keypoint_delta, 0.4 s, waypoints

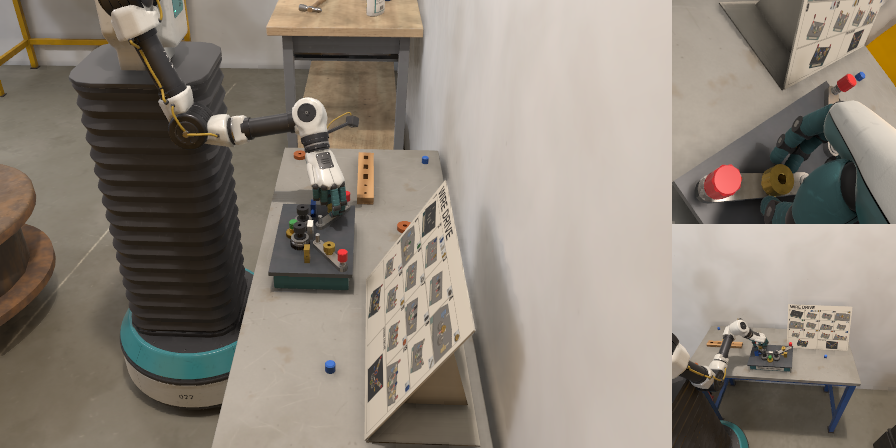R -11 808 1242, 0 100 0, 37 0 -93, 28, tips 14 25 124, 24 68 125, 6 68 124, -10 41 60, -22 41 54. Base. Camera 1696, 0 57 82, 100 0 0

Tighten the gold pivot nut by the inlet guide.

R499500499469499469534499532t500500500i500500500m500501501r500499505l501499505 B500500500
